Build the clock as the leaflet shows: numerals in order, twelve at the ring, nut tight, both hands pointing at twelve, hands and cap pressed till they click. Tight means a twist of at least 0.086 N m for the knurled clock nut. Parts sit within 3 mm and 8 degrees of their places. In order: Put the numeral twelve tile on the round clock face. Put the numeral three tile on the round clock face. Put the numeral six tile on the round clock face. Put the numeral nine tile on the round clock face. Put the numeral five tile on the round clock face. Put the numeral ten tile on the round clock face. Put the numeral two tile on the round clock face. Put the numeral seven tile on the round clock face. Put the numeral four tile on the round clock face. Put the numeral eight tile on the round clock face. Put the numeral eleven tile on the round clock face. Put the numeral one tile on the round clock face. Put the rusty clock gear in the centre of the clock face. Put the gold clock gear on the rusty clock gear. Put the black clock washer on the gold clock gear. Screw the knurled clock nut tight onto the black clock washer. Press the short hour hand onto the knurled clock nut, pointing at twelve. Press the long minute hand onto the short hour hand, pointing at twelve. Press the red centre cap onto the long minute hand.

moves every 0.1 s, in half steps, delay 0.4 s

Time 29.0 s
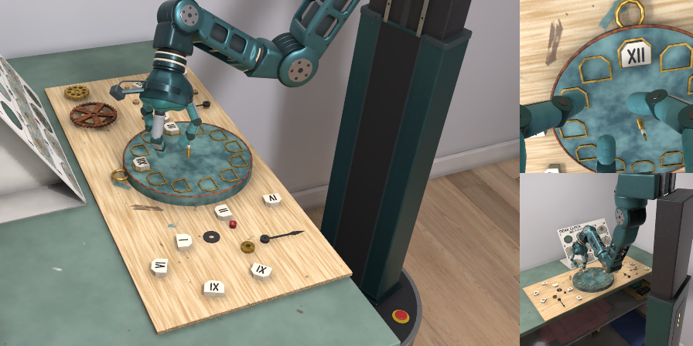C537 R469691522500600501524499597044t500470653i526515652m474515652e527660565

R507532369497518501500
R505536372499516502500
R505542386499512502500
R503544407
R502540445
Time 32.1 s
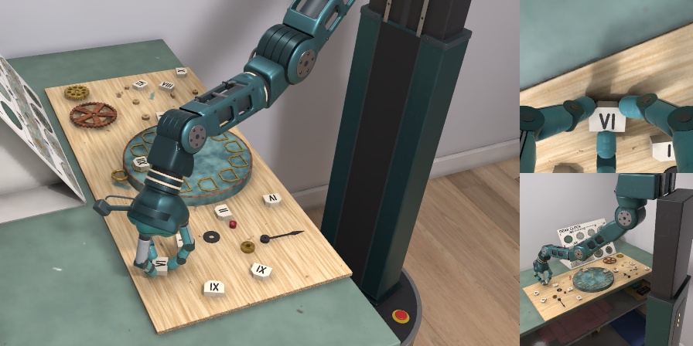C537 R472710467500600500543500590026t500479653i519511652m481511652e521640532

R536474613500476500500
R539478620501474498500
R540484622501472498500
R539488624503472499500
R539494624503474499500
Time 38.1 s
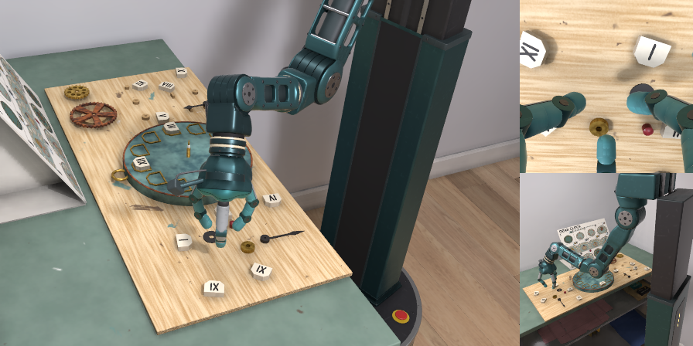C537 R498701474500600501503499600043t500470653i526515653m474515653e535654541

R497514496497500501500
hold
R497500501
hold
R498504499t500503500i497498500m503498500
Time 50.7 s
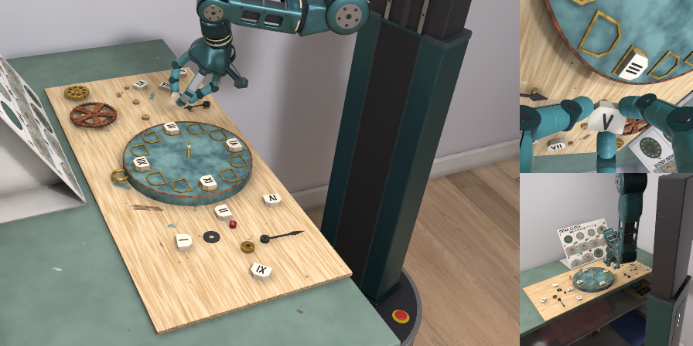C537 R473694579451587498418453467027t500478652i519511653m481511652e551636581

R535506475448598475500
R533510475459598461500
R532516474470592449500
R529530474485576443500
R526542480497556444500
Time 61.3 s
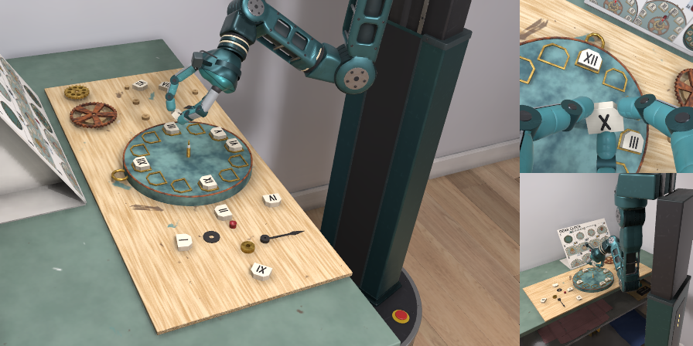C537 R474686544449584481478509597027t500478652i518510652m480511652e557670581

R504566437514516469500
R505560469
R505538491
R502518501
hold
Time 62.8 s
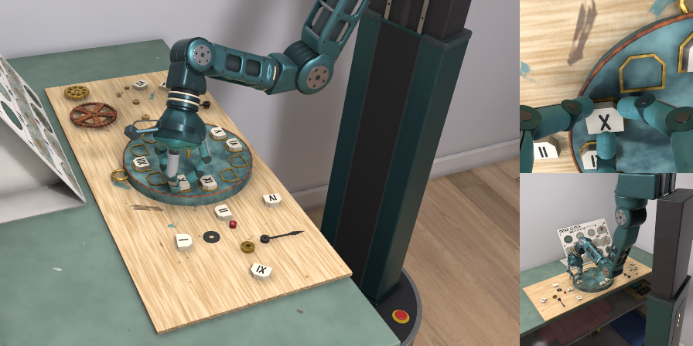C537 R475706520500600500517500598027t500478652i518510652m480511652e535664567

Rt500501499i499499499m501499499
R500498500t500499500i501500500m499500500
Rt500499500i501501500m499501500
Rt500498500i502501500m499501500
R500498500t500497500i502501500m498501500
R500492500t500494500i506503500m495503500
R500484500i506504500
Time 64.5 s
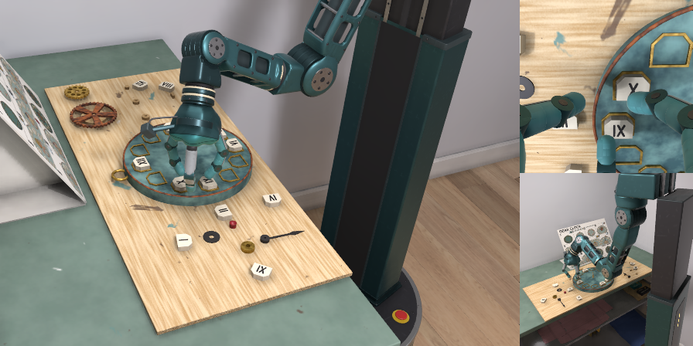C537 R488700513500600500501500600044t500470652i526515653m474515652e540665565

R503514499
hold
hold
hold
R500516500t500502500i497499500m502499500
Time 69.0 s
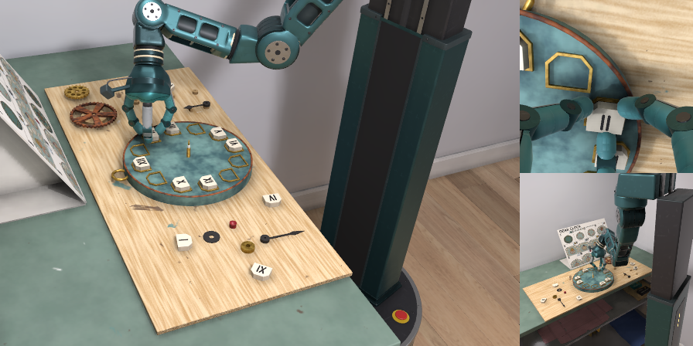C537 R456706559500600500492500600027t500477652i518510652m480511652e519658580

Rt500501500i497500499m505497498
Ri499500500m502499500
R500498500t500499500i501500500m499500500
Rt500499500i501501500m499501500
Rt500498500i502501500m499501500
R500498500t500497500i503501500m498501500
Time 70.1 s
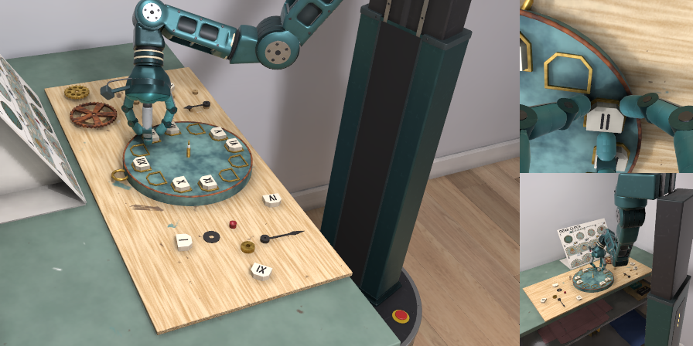C537 R456706560500600500492500600034t500474652i521512652m478513653e519658580

R493472539500504504500
R485476578499508511500
R480486609499508515500
R478496626500508518500
R475506631503506513500
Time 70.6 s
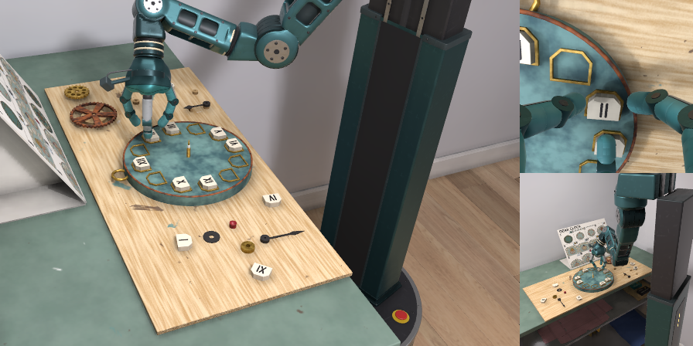C537 R455700562499600500493500600043t500470652i526515652m474515653e519658581

R475510631505504507500
R473514630504504500500
R473520626504504493500
R476522603500504487500
R481522576498504483500
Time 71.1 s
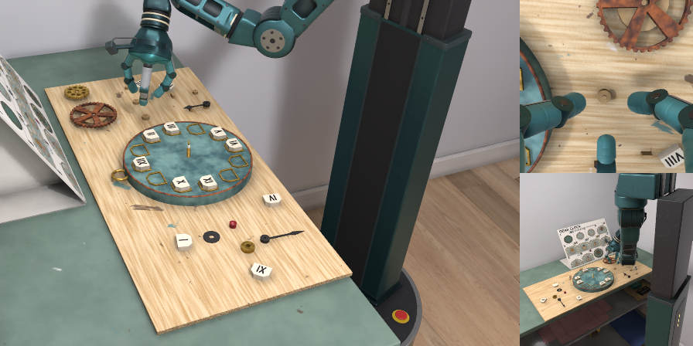C537 R449699594487599501499499600043t500470652i526515652m474515653e518656595

R486522558497504485500
R491522538498502490500
R499522520500502496500
R502514505
hold
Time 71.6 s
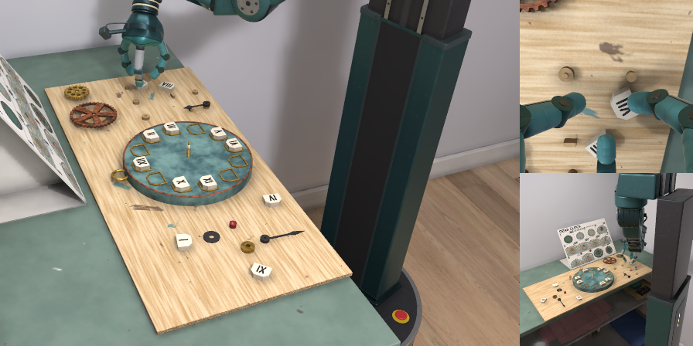C537 R443705619498600500503500600043t500470652i526515652m474515653e505641609

hold
hold
hold
hold
R501516498t500504500i496498500m505497500
R501528498
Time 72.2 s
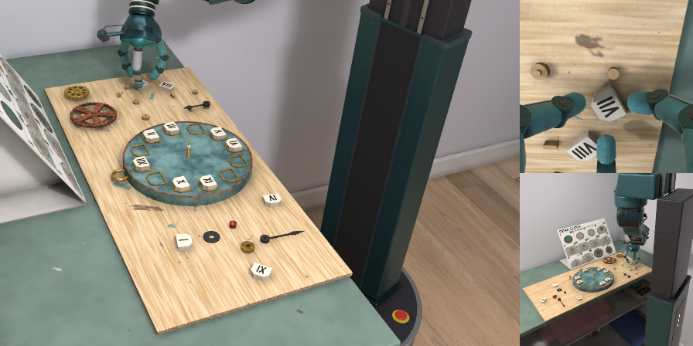C537 R443708622500600500504500600043t500470652i526515652m474515653e503637612

R500522500t500504500i496498500m505497500
Rt500504500i496498500m505497500
Rt500504500i496498500m505497500
Rt500504501i496498500m505497500
Rt500504500i496497500m503498499
R500498500t500502499i496498498m504497498
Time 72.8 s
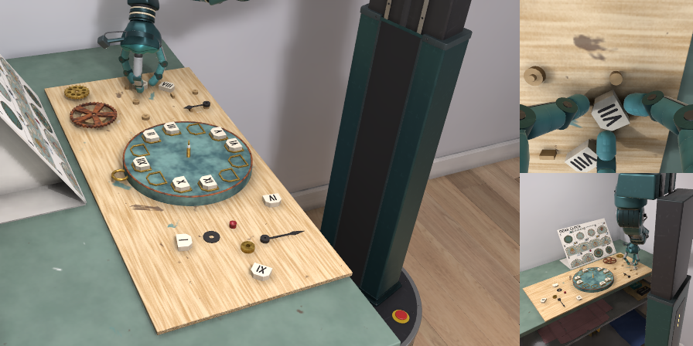C537 R443712621500600500504500600033t500475652i523513652m479512653e501635612

R500492500t500504497i492496496m508495496
R501486498
R503476495503498508500
R507470490507498517500i494496497
R514470487509494527500
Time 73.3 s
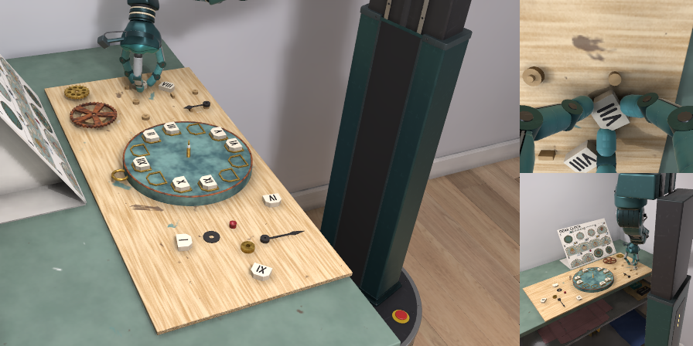C537 R443711621500600500504500600027t500478652i520511652m483510653e502636612

R517474484513488536500
R518480482517484545500
R520484479522480550500
R528482467531466557500
R539478455544450563500
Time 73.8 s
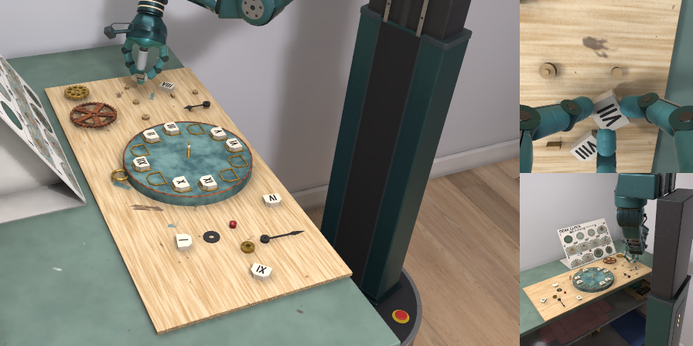C537 R445704619482598506500494600026t500478652i520511652m483510653e515651606

R551476441557432552500
R557474433568422530500
R557478428575418512500
R556484427577418504500
R555488429578420498500
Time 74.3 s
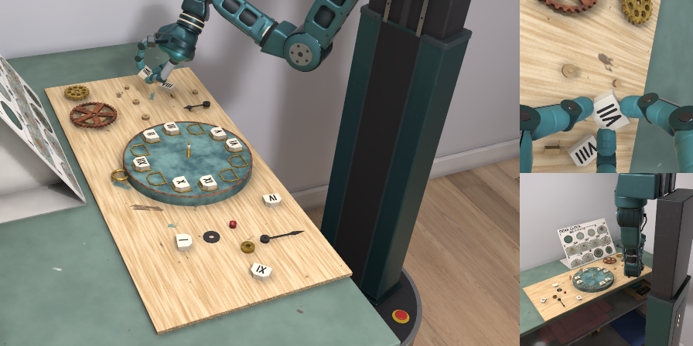C537 R451699612437576517480463591026t500478652i520511652m483510653e538665594

R555488429577420495500
R554490431578420493500
R556494432577420495500
R553496433576418497500
R552498435576418497500
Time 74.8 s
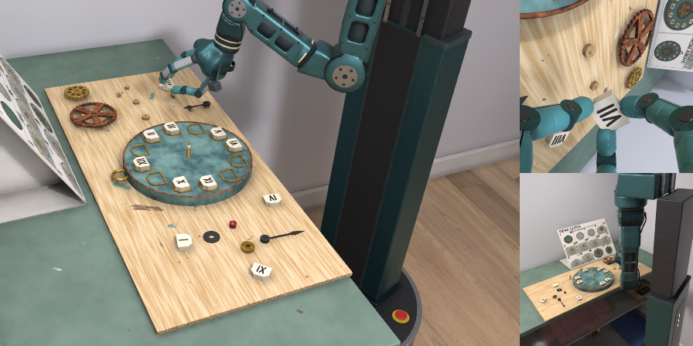C537 R466693591421561507439421506026t500478652i520511652m483510653e561670583

R552500435573416497500
R550500434570414496500
R549502435568412490500
R547504436565412487500
R546508438562408480500
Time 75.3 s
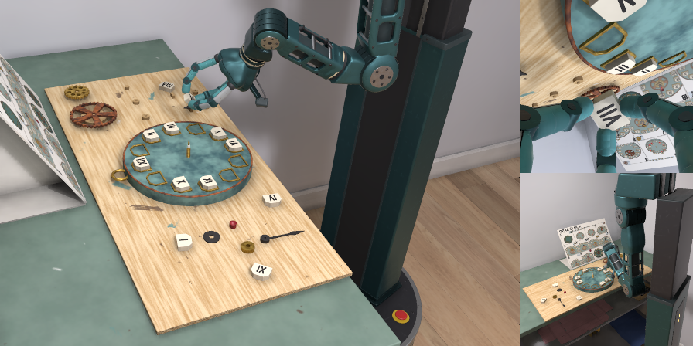C537 R481692573424565491467451419026t500478652i520511652m483510653e575669587

R543510439557408473500
R540512440554412461500
R538516441551418450500
R533528445546430443500
R528536451539446442500
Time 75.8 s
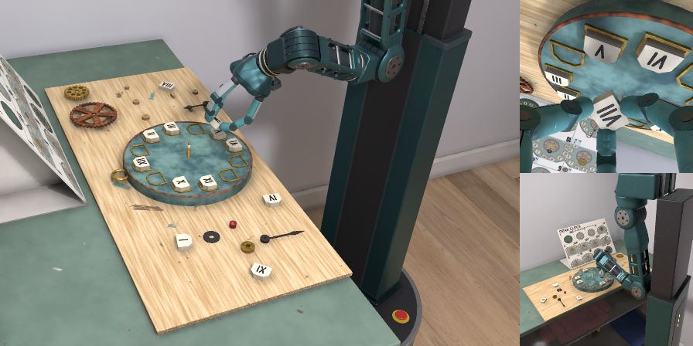C537 R492693558445581481533500406026t500478652i520511652m483510653e577669594

R518534469526468459500
R508526488
R504516500502498496500
hold
hold
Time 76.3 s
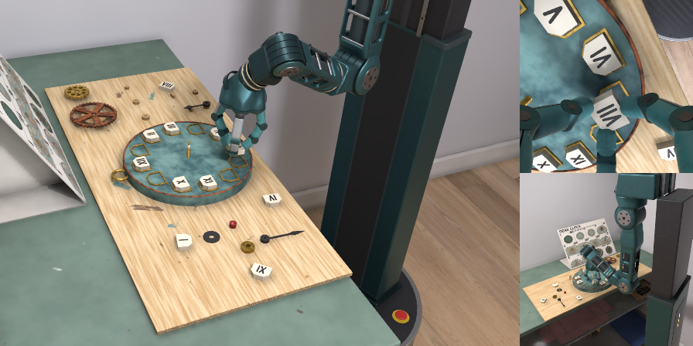C537 R502701544496600498584502445026t500478652i520511652m483510653e562670581

hold
Ri494495498
Ri494495498
R500502500i494495498
R500508500500504500500i494495497
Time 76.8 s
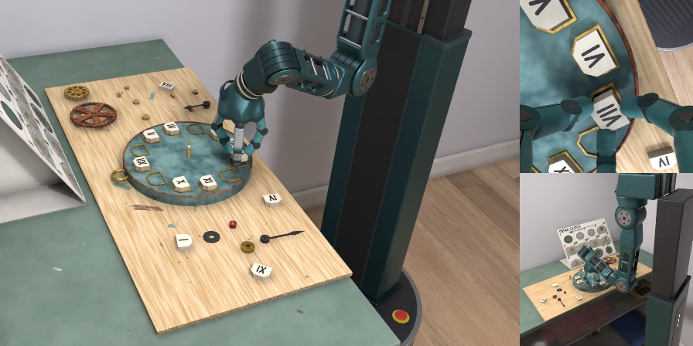C537 R503703544500600500585500447026t500478652i520511652m483510653e560670579

R498512499i494495497
R498512499500504500500i494495497
R498510499i494495497
R500506500500500500500t500504499i494495497
Ri494495497m506496497
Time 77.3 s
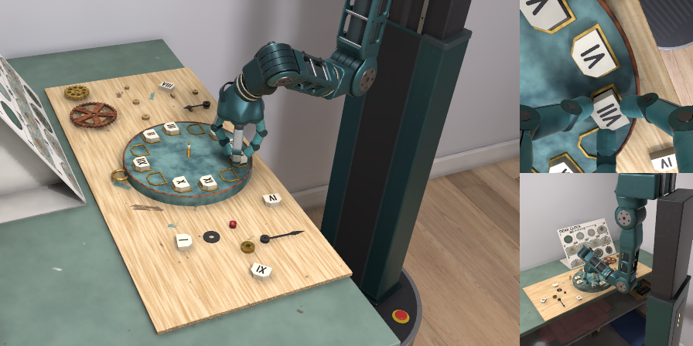C537 R503705544500600500584500446026t500478652i520511652m483510653e560670579

Ri494495497
Ri494495497
Rt500502499i497497498m503498499
R500502500t500501500i499500500m501500500
Rt500499500i501500500m499500500
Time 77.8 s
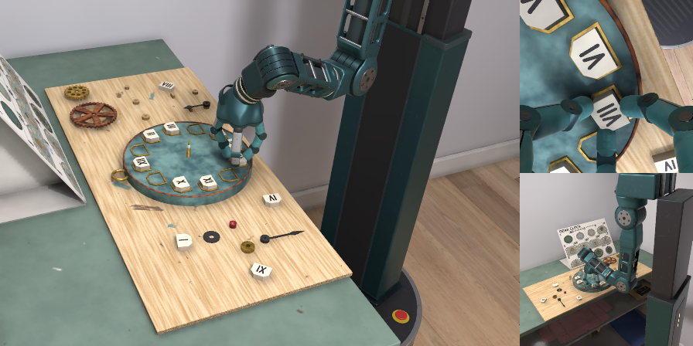C537 R503706543500600500584500445026t500478652i520511652m483510652e560670579

R500500500t500498500i501501500m498501500
Rt500497500i501501500
Rt500497500i502501500m497502501
R500496500t500494500i505503500m492504500
R500490500t500496500i504502500
R500482500t500497500m495503500
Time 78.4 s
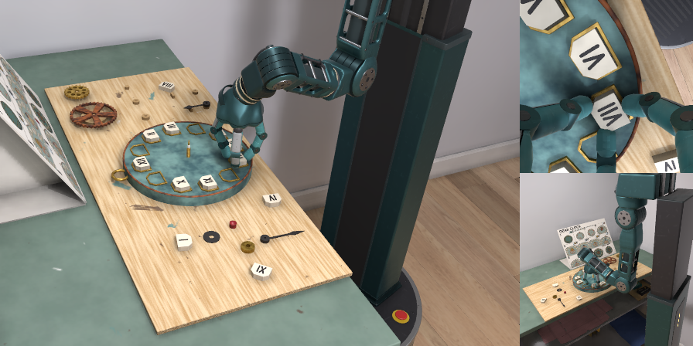C537 R503706543500600500584500445030t500476652i522513653m482510652e560670579

R500474500
R507472490500486500500
R525474470500458500500
R538482452500428500500
R545490444500408500500
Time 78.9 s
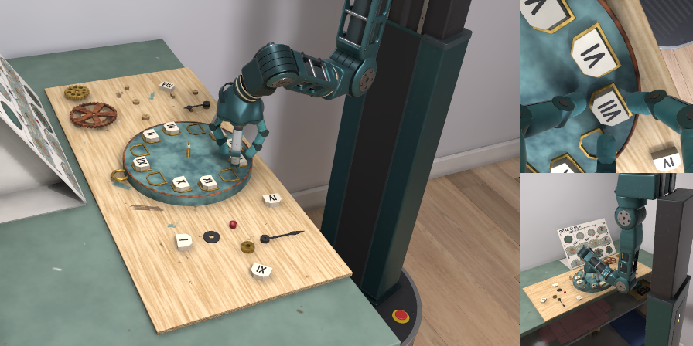C537 R503703543500600500584500445043t500470652i526515653m475515652e559670578

R547500439498398499500
R550508438498396499500
R547520439498402499500
R546534443498414499500
R535542455498438499500
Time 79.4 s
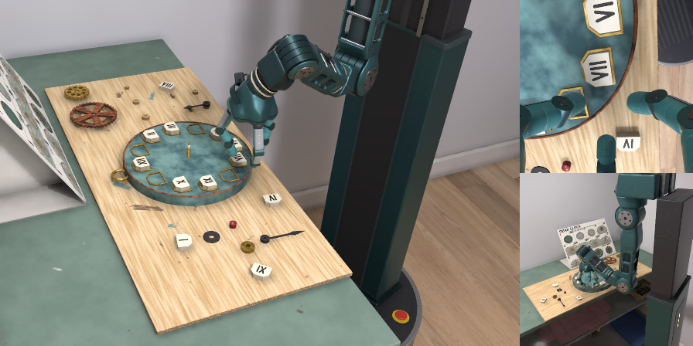C537 R510698535500600501599500488043t500470652i526515653m474515652e562670580

R519538476498468499500
R506526492
hold
hold
hold
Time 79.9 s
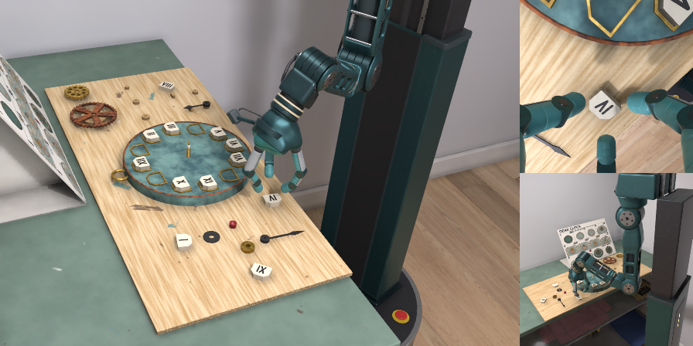C537 R522705519500600501576500564043t500470652i526515653m474515652e565670585

R501516498t500504500i495497499m504498500
R501528498
R501522498t500504500i495497500m504498500
Rt500504500i496498500m504498500
Rt500504500i496498500m504498500
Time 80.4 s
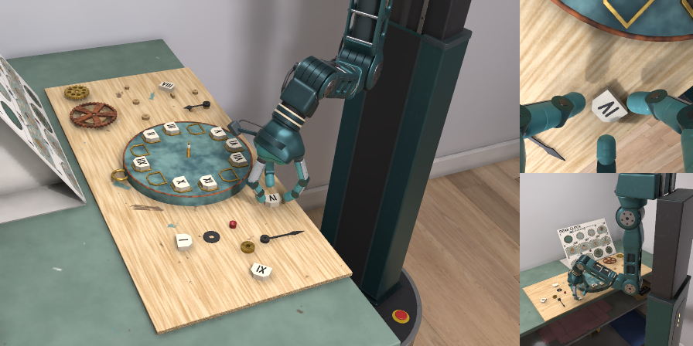C537 R522708519500600501576500566043t500470652i526515653m474515652e565670585

Rt500504500i496498500m504498500
Rt500502500i499500500m501499500
R499498502t500503499i496498498m504498498
R499492502t500505497i493496496m507496496
R499482502t500505498m507496497
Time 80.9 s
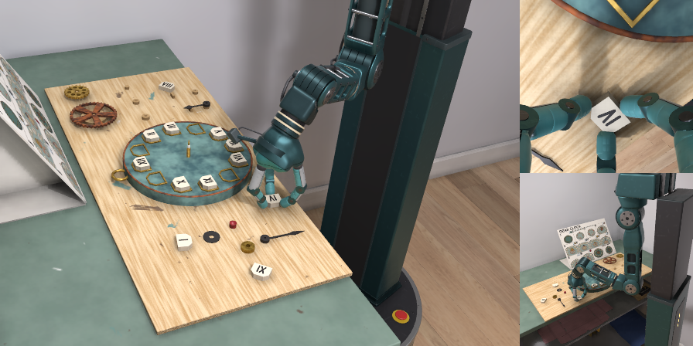C537 R522711519500600500576500565029t500477653i520511653m480511653e566670586

R494456508498504499500
R483432520498514499500m506497498
R459426549500538500500
R435434577502562501500
R421454596502582501500
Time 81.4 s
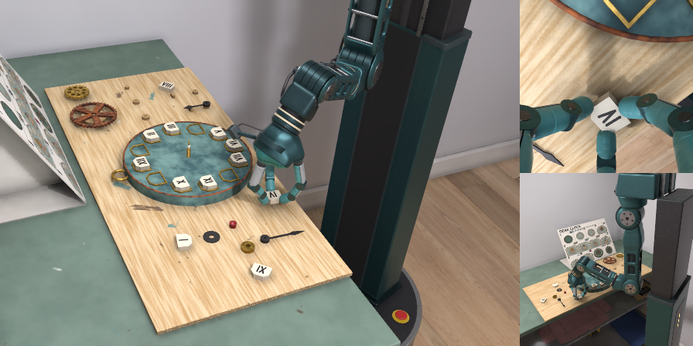C537 R522707519500600500576500565027t500478652i519511652m481511652e566670585

R414474604501590498500
R411492607501594498500
R410504609503594499500
R411518607504590502500
R413528603504582502500
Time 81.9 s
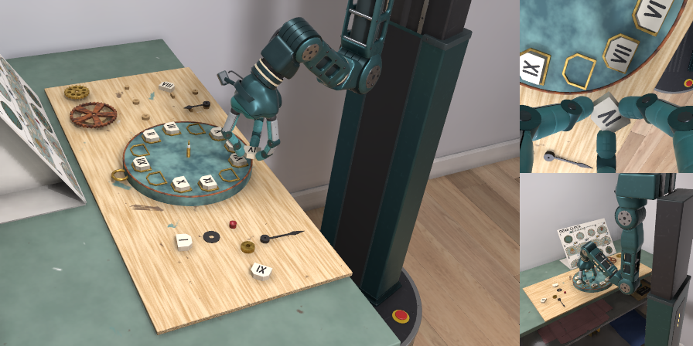C537 R506693539500600499599500514027t500478652i519511652m481511652e563670581

R424536591504566502500
R439542574502550501500
R465538545502528501500
R486530518
R498516504
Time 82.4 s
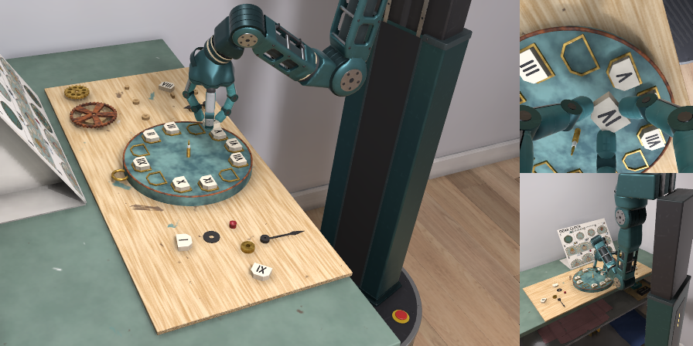C537 R484697565500600499582499443027t500478652i519511652m481511652e552669578

R500506500
R500500500502500501500
hold
hold
R500506500500498500500
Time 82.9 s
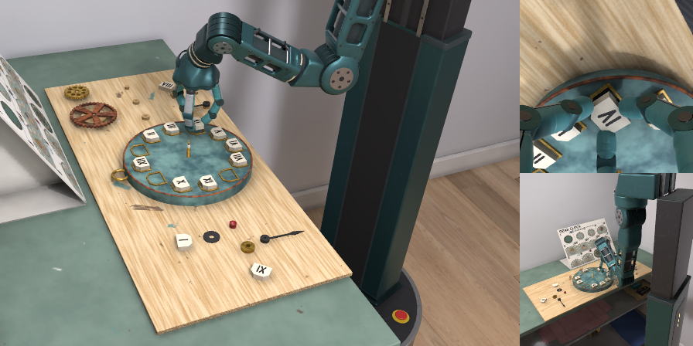C537 R479703571500600499575499433027t500478652i519511652m481511652e551669578

R500510500500496500500
R500512500500496500500
R500512500
hold
R500504500
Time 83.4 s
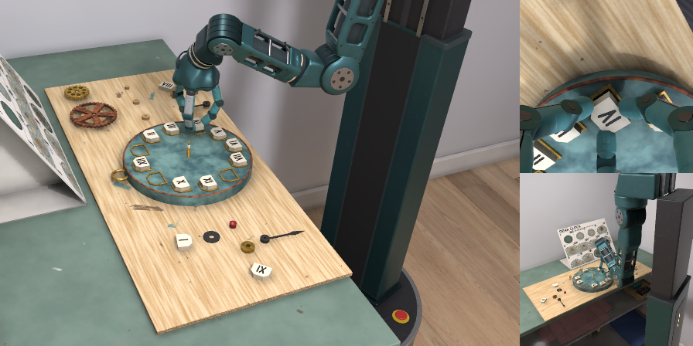C537 R479705571500600500575500434027t500478652i519511652m481511652e552669578

hold
hold
R500500500t500503499i496497499m505498498
R500498500t500501500i498499500m502499500
Rt500499500i501500500m499500500
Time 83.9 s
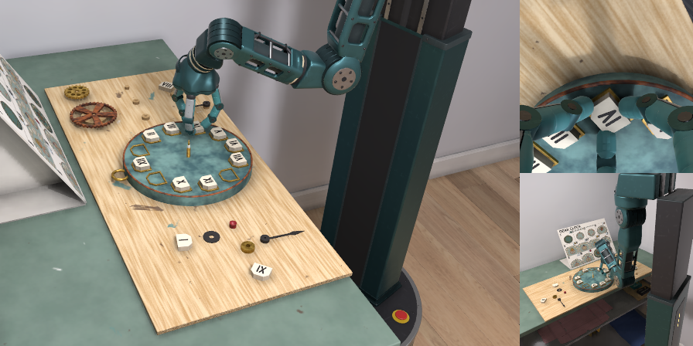C537 R479706571500600500576500435027t500478652i519511652m481511652e552669579

Rt500499500m499501500
Rt500498499i502501499m498501499
R500498500t500498500m498501500
R500492500t500494500i505503500m495503500
R500484500
R500478500m496502500
R497474505i502501500
R485474533500508500500
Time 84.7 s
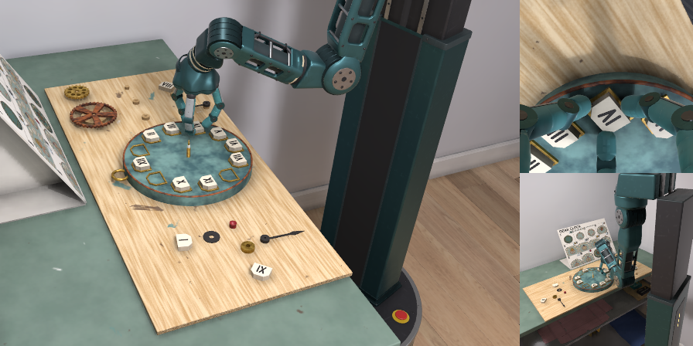C537 R479706571500600500576500435033t500475652i521512652m479512652e552669579

R475480566500518500500
R464488592500522500500
R459498605500522500500
R455504612500522500500
R456510610502520501500
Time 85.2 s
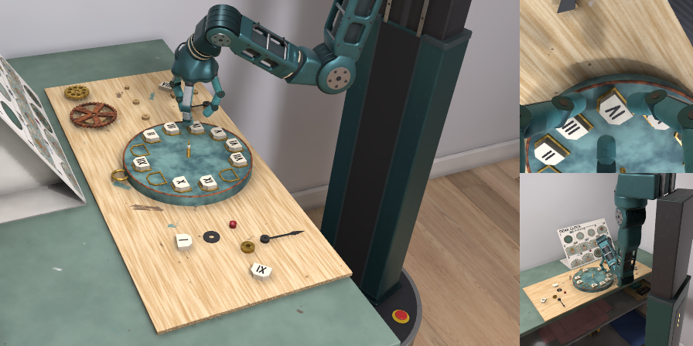C537 R477699578500600500572500431043t500470652i526515652m474515652e548669579

R456514610502518501500
R458518607502516501500
R464524596502514501500
R470528579502512501500
R481528546
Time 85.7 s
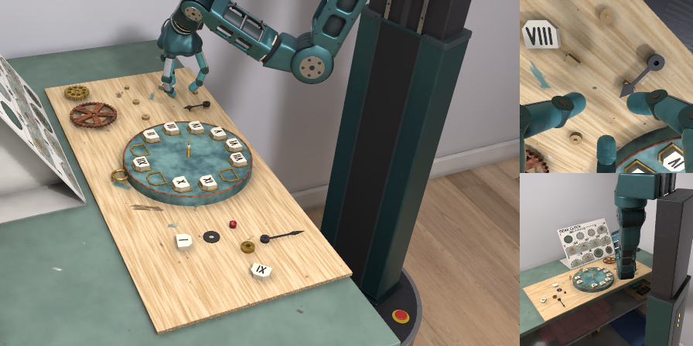C537 R465701606500600499558499418043t500470652i526515652m474515652e537666585

R491522518502504501500
R499514502
R500504500502500501500
R501502498
hold
